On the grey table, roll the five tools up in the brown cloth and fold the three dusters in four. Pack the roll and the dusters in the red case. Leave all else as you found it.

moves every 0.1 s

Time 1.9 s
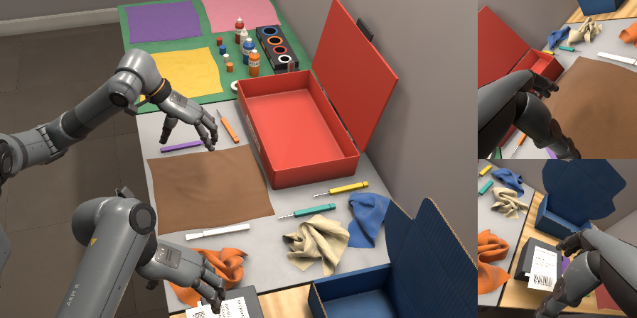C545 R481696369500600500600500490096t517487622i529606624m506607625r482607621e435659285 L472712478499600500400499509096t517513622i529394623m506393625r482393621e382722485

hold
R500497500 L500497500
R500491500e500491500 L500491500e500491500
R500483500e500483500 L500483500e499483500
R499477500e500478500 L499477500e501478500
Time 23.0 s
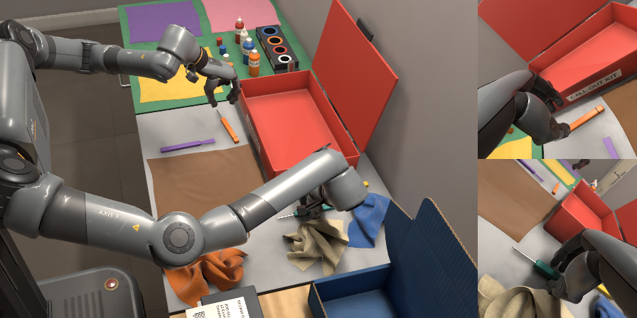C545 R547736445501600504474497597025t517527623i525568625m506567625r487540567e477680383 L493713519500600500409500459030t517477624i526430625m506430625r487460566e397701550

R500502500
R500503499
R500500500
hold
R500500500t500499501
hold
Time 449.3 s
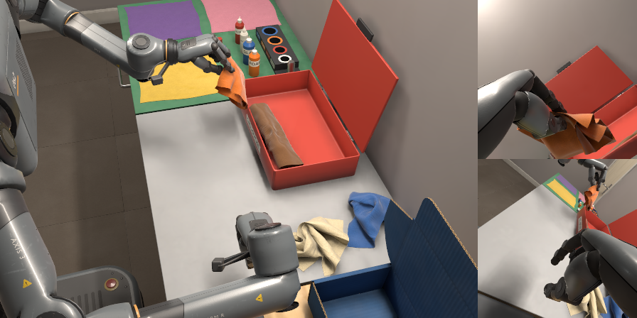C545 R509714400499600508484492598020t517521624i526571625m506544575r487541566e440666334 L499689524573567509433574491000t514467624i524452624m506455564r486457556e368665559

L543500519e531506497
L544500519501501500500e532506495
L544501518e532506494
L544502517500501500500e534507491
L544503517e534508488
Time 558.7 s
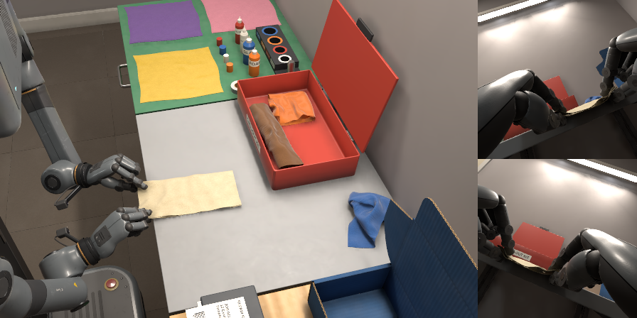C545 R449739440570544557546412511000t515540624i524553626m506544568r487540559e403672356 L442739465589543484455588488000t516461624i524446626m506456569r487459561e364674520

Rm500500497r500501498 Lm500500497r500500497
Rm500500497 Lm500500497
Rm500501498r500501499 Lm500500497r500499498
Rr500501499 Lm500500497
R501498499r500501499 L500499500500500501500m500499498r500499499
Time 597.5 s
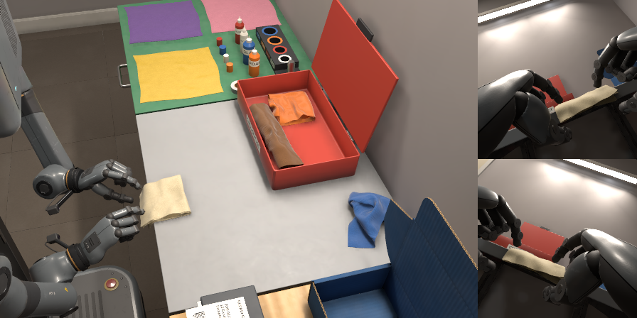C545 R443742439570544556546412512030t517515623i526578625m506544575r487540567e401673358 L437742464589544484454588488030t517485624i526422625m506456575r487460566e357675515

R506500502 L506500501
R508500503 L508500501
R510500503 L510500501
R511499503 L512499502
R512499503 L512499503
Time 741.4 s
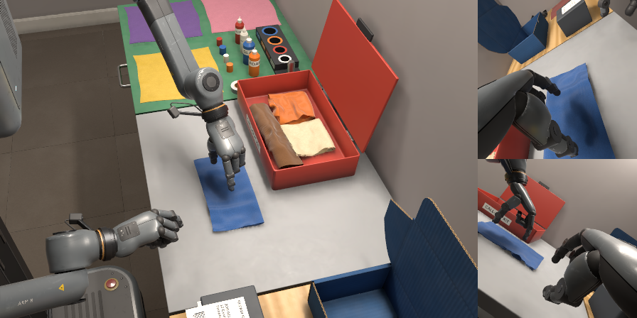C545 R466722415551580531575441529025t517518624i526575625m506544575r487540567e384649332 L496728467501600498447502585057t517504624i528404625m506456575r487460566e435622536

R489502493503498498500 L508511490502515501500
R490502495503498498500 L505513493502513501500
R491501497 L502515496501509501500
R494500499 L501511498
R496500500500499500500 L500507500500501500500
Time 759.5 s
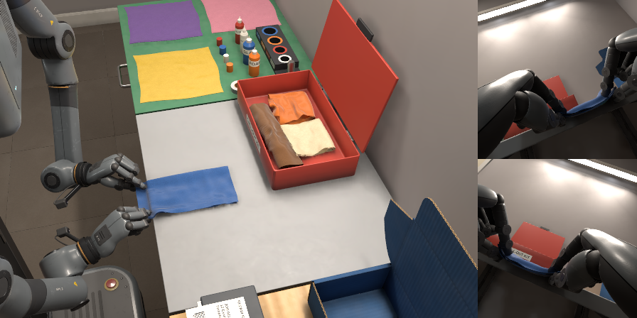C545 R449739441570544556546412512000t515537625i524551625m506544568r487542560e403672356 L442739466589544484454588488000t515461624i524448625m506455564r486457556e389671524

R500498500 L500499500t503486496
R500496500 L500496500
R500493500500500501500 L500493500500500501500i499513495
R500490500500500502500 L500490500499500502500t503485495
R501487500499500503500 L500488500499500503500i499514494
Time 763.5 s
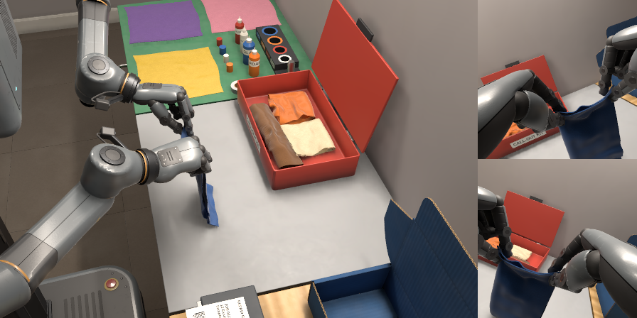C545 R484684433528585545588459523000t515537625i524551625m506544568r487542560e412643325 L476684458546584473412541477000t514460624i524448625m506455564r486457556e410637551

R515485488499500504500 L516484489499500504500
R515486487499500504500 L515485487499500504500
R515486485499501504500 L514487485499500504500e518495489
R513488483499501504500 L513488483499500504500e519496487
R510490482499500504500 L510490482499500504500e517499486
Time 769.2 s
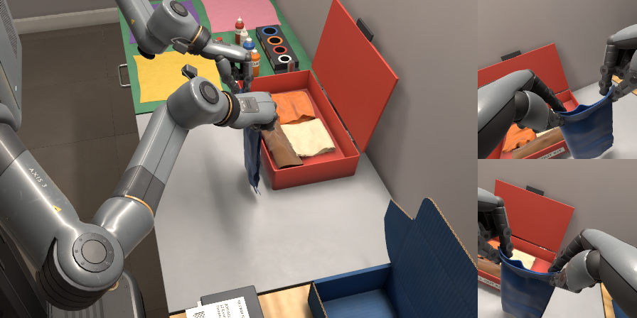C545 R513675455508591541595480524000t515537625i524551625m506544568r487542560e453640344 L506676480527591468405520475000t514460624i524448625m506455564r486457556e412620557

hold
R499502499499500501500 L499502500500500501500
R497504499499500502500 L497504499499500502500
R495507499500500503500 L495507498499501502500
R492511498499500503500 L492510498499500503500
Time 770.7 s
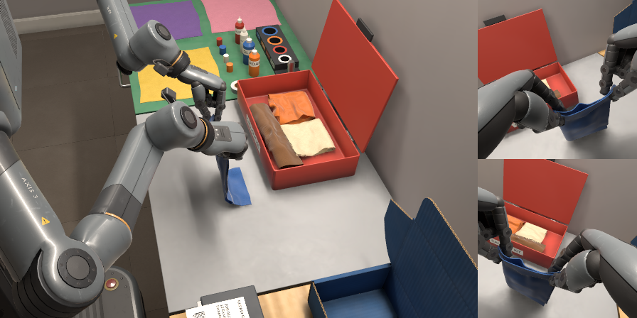C545 R495692450493593536597497525000t514537625i524551625m506544568r487542560e447642340 L488693475511593464403502475000t514460624i524448625m506455564r486457556e408625558

R487514497499500504500 L487514497499500503500
R487515497499500504500 L487514497499500504500e499503499
R487515497499500504500 L487515497499500504500e500502499
R488515497499500504500 L488515497499500504500
R488515497499500504500 L488515497499500504500
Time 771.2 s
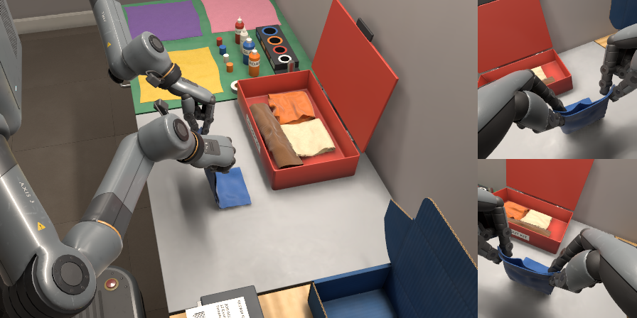C545 R488701448486593534597505525000t514537625i524551625m506544568r487542560e444644339 L481701474505592462403495475000t514460624i524448625m506455564r486457556e407628557

R487515497499500504500 L488515497499501504500
R488516497499500504500 L488516497499500504500
R489516497499500503500 L488515497499500504500
R490514497499500503500 L490514497500500503500
R491512497500500503500e499500499 L492512498500500503500
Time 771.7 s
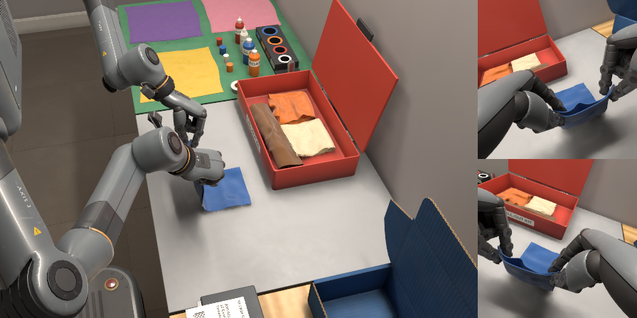C545 R482709447480592533596512525000t514537625i524551625m506544568r487542560e441647339 L475709472499592461404488475000t514460624i524448625m506455564r486457556e405632556

R494508498500500502500e500499499 L494508499
R497505499 L496505499499500501500
R498502500500500501500
hold
L500500500
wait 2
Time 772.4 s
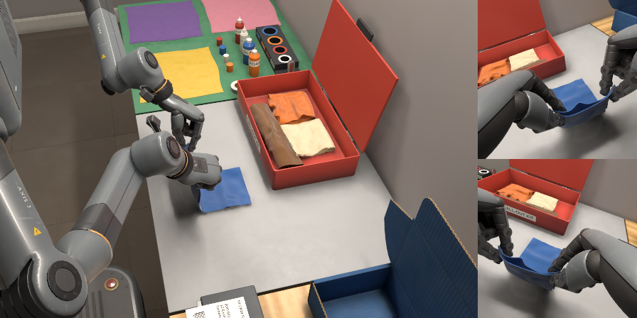C545 R480711446478592533596514525000t514537625i524551625m506544568r487542560e440647339 L473711471497592460404486475000t514460624i524448625m506455564r486457556e405633556

R501498500 L500498500
R502497501 L502496500500500501500
R505495501499500501500 L505494501
R508494502499500502500 L508494502500500502500
R512498503499500503500 L512498504500500503500
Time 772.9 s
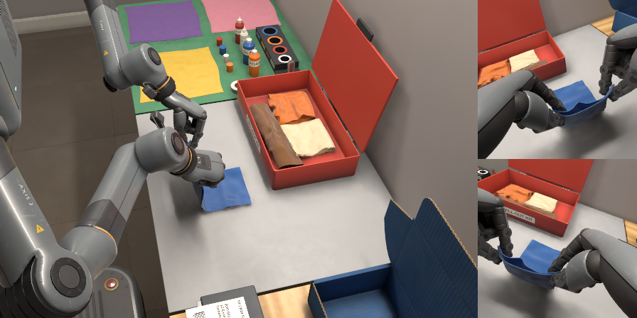C545 R482709447477592532596516525000t514537625i524551625m506544568r487542560e443646340 L475709472496592460404485475000t514460624i524448625m506455564r486457556e406631556

R515503504499500504500 L515503504499500503500e512492497
R515506504499500504500 L516506503499500503500e513494495
R514507503499500503500 L515508504499500504500e511497495
R514508503499500503500 L514509504499500504500
R513509503499500504500 L513509503499500504500
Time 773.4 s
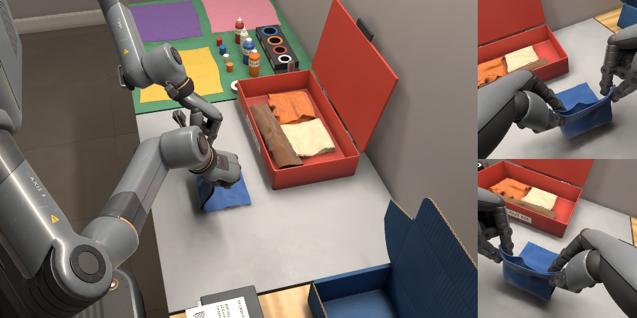C545 R490712449471591530594523524000t514537625i524551625m506544568r487542560e449646344 L483712474489590458406478476000t514460624i524448625m506455564r486457556e413629554

R513510503499500504500 L513510504499500504500
R513510504499500504500 L513510504499500504500
R513511503499500505500 L513510503499500505500
R512511503499500505500 L512511503499500505500
R511512503499500505500 L512512503499500504500
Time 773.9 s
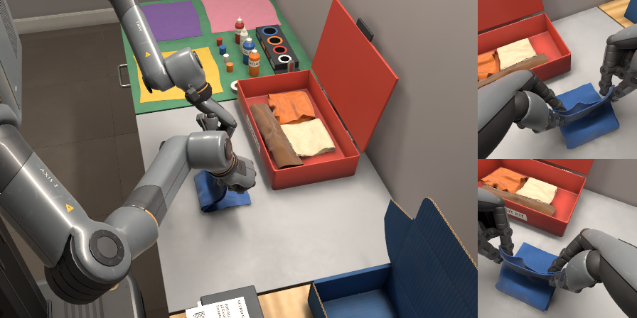C545 R497718451462588529592532524000t514537625i524551625m506544568r487542560e454646351 L490718476481588456408468477000t514460624i524448625m506455564r486457556e419629550

R511512503499500505500 L511512503499500505500
R511512502499501504500 L511512503500500505500
R510513502499500504500 L511513503500500504500
R510513502499500504500 L510513502499500504500
R509513502499500504500 L509513502499500504500
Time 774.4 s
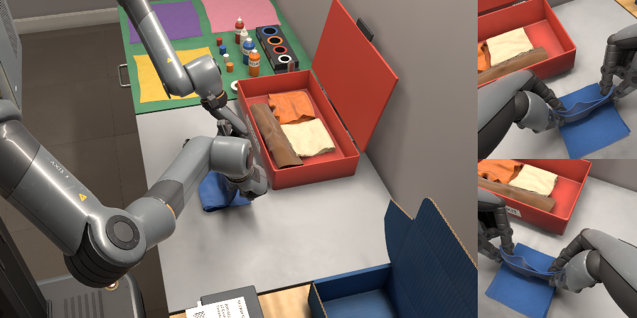C545 R502725452454585527589540523000t514537625i524551625m506544568r487542560e458648358 L496725477473585454411460478000t514460624i524449625m506455564r486457556e425629543

R508512502499500504500 L508512503499500504500e511500488
R507511502499500503500 L507511502500500503500e509500489
R505508502499500502500 L505507501500500502500e506501492
R502504500 L502505501
R500501500
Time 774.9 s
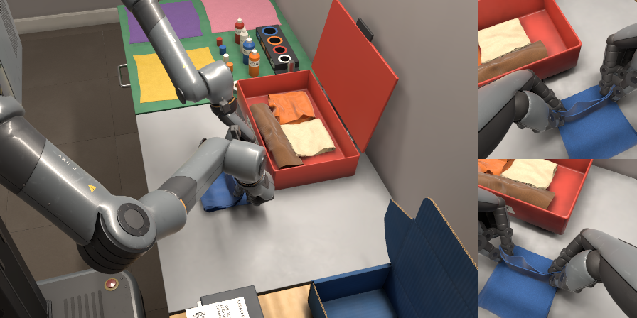C545 R506730453450583526586545522000t514537625i524551625m506544568r487542560e460649363 L499731478469583453413455478000t514460624i524449625m506455564r486457556e430630538

hold
hold
hold
R500501500
R501502500 L500501500
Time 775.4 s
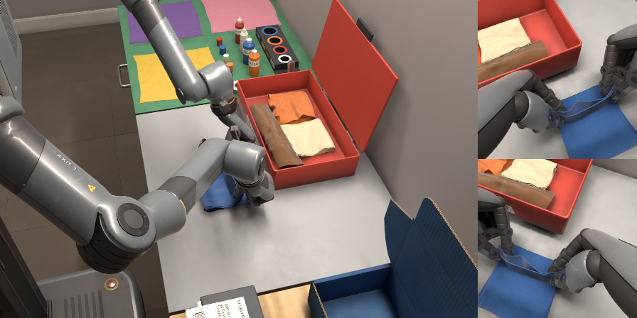C545 R506731453450583526586545522000t514537625i524551625m506544568r487542560e460649364 L499731478469583453413455478000t514460624i524449625m506455564r486457556e430630538

R501503500 L501503500
R502503500500500499500 L502504500500500499500
R502504500 L502504500
R501504500 L501503500
R500502500500500499500 L501502500
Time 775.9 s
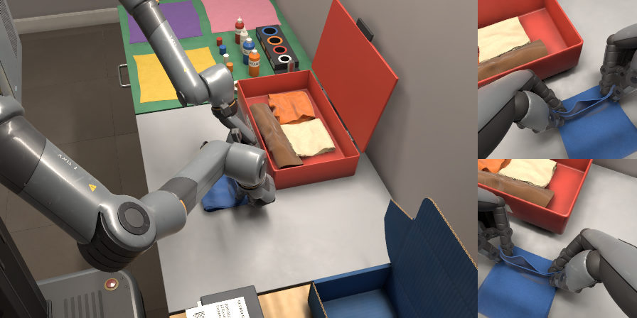C545 R507733453451583525587544522000t514537625i524551625m506544568r487542560e460650365 L500733478469583453413456478000t514460624i524449625m506455564r486457556e430631537

hold
R500500500
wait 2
Rt503509498i500494498r500500501 Lt504488496i499512495r500500501
R500499500t502500499i500504500m500500502r500499503 Lt503499499i500500499m500501503r500502504
Rt502486499i501518501m500500506r500499505 L500499500t503515500i502482501m500502508r500503506
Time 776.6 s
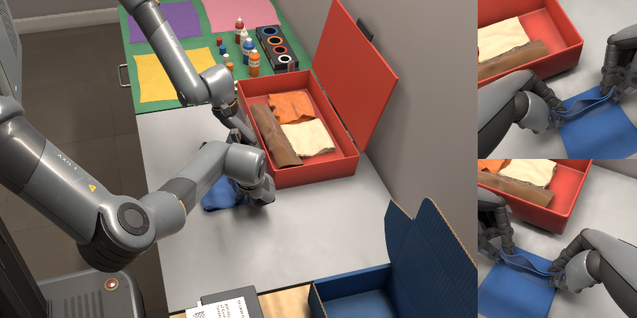C545 R507733453452584526587544522000t515536624i524552625m506544569r487541562e460650365 L500733478469583453413456478000t514461624i524447625m506456566r487458559e430632537

R500499500t502480499i502519500m500500506r500499505 Lt503522500i502478501m500499508r500501506
Ri502520499m500500505r500499504 Lt502521500i502479500m500500506r500500506
Rr500500502 Lt501511500i501490499m500500504r500500505
Lr500501503
Lt500501500
hold
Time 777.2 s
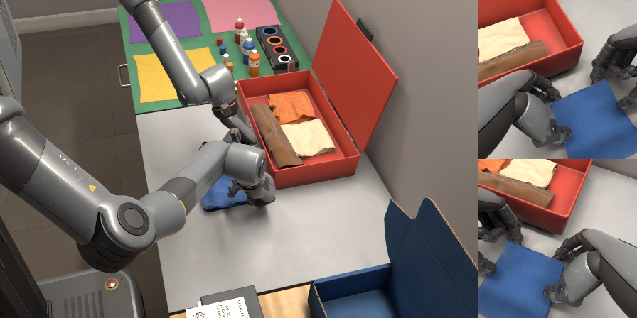C545 R507733453452584526587544522026t516517624i526575625m506543575r487540566e460650365 L500733478469583453413456478026t517483624i526425625m506456575r487460567e430631537

hold
hold
R500499500 L500498500
R500498500 L500497500500500499500
R500497500501500499500 L500497500501499498500
R500497500501500498500 L500498500501500498500
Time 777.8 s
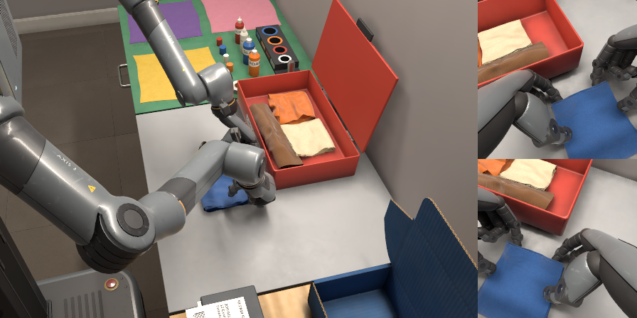C545 R507732453452584526588543523026t516517624i526575625m506543575r487540566e460650364 L500732478471584454412458477026t517483624i526424625m506456575r487460567e429631538

R500497500500500498500e501497497 L500497500500500498500
R500496500500500498500 L500496500500500498500
R501495500501500498500 L500496500501500498500
R500494500501500497500 L499494500501500497500
R499492500501500495500 L498492500501500495500
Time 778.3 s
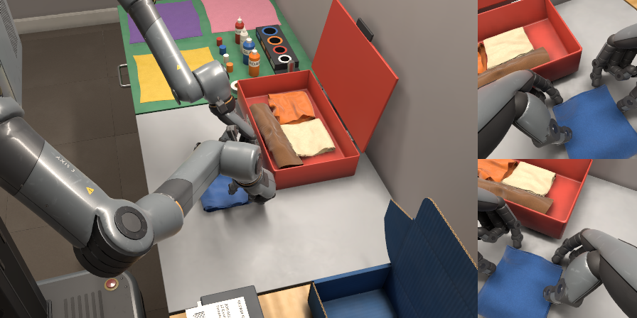C545 R507729453457586527590538523026t516517624i526575625m506543575r487540566e459649362 L500729478476586455410463477026t517483624i526424625m506456575r487460567e428631540

R497491499501500493500 L497491500501500494500
R496489499502500492500 L496490499502500493500
R495488499503500492500 L495489498502500491500e488503510
R494488499502500491500 L494489498502500491500
R493490499502500492500 L494489498501500492500
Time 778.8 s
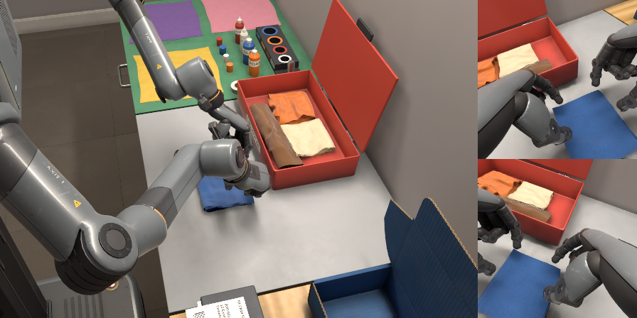C545 R505723453471591530594522524026t516517624i526575625m506543575r487540566e454649355 L498723478489590459406478476026t517483624i526424625m506456575r487460567e421633545

R495493499502500494500 L494492499501500494500
R497495499501500496500 L496496499501500496500
R498498500 L499498499
hold
hold
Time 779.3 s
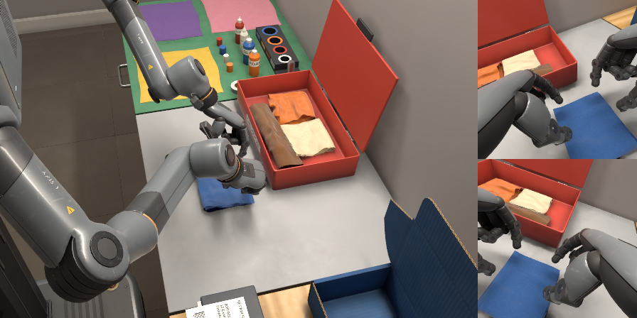C545 R504721452475592532595517524026t516517624i526575625m506543575r487540566e452650353 L497721477494591460405483475026t517483624i526424625m506456575r487460567e418634547

hold
R499501500 L498501500
R497503499 L497503499
R495506498 L495505498
R493508498 L493507498
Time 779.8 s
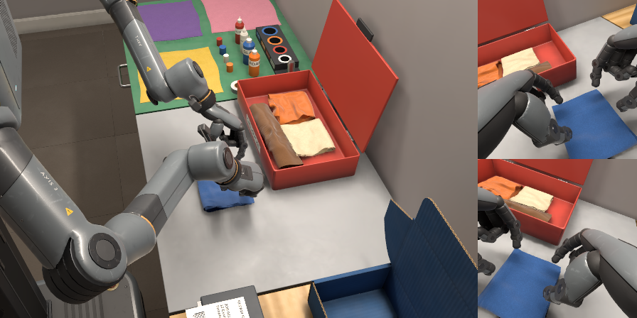C545 R502723452475592532595518524026t516517624i526575625m506543575r487540566e451651353 L496723477494591460405483476026t517483624i526424625m506456575r487460567e417635547

R492510498 L492510497
R491512498 L492513497
R493513498e496504499 L493514498
R494514498e496504500 L493514499
R496513498e495505501 L495513499
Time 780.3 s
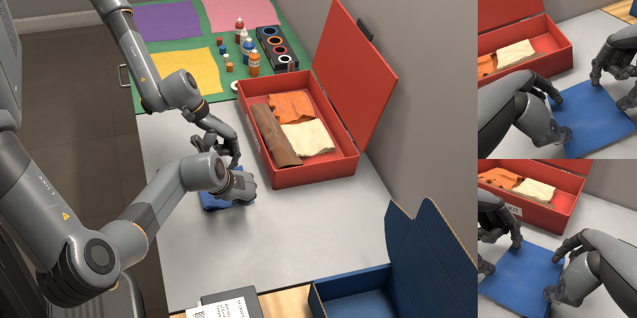C545 R498730451475592532595518524026t516517624i526575625m506543575r487540566e448654352 L492730476494591460405483475026t517483624i526424625m506456575r487460567e414641546

R496512499e496505502 L497511499
R498508500 L498508499
R499504500 L499505500
R500502500
L500500500
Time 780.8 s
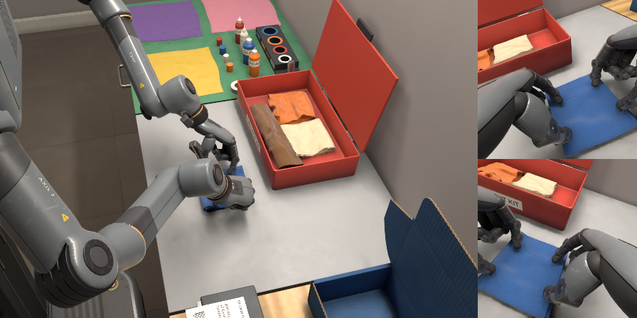C545 R498734451475592532595518524026t516517624i526575625m506543575r487540566e447655353 L491734476494591460405483476026t517483624i526424625m506456575r487460567e413643545

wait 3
R500500500 L500501500
R499501500
R499502500 L500501499
L500501499
R500501501
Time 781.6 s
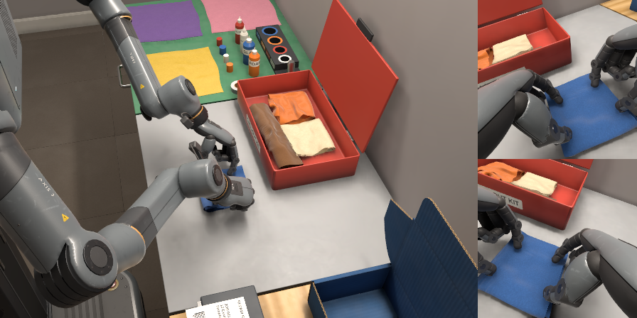C545 R497734451475592532595518524026t516517624i526575625m506543575r487540566e446656353 L491734475494591460405483476026t517483624i526424625m506456575r487460567e413644545

R499502501 L500501500
L499501499
R500501500 L499501499
hold
hold
hold
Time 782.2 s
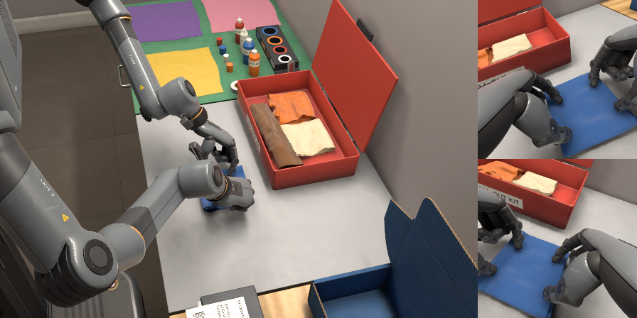C545 R497735451475592532595518524026t516517624i526575625m506543575r487540566e446656354 L491735475494591460405483475026t517483624i526424625m506456575r487460567e413644544

R499502500 L500501500
R499503501 L500503500
R499503501 L500503499
hold
R499502500
L500502500
hold
